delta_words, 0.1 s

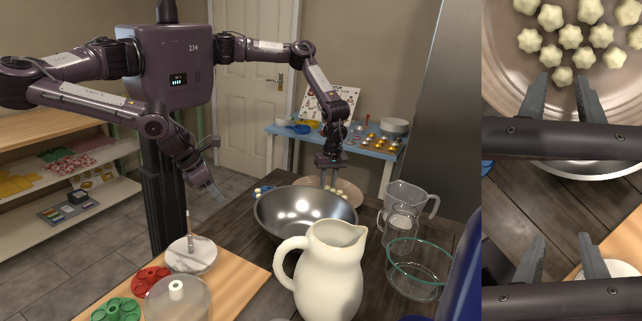R -63 464 755, 51 85 13, 25 0 -97, 35. L 334 586 1036, 0 100 0, -100 0 -7, 30. Base. Camera 618, 0 43 90, 100 0 0

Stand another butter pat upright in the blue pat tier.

R right 0 L left 1 down 8 cw 1 tipright 1 B500500500
